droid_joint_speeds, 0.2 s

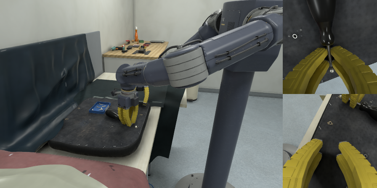R joints 36 29 -53 101 -121 71 -65, 521 3 95, 1 77 -64, 100 1 2, 30. L joints 77 34 -102 96 -128 86 4, 580 181 81, 0 0 -100, -59 -81 -1, 3. Camera 548 957 563, -3 -92 -39, -100 3 1

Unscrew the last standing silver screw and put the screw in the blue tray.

[0.00, 0.00, 0.00, 0.00, 0.00, 0.00, 0.00, 0.73, 0.01, -0.01, 0.00, -0.03, 0.03, 0.00, -0.06, 1.00]
